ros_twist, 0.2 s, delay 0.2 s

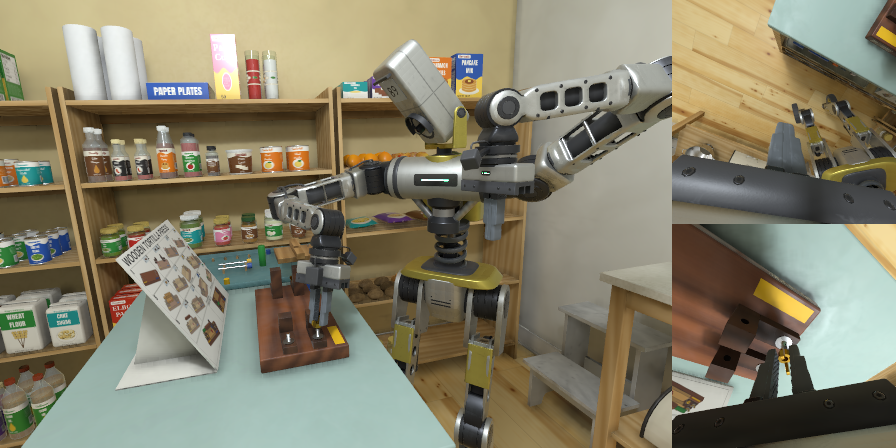R 485 -122 88, 26 2 -96, -8 100 0, 15. L 380 200 287, 0 0 -100, -48 -88 0, 0. Base. Camera 1028 321 439, -80 -57 -20, -57 82 -4

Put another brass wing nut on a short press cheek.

right_twist: {linear: {x: 0.001, y: 0.000, z: -0.020}, angular: {x: 0.00, y: 0.00, z: 0.00}}
right_gripper: {position: 0.000}
left_twist: {linear: {x: 0.000, y: 0.000, z: 0.000}, angular: {x: 0.00, y: 0.00, z: 0.00}}
left_gripper: {position: 0.000}
cmd_vel: {linear: {x: 0.000, y: 0.000}, angular: {z: 0.00}}
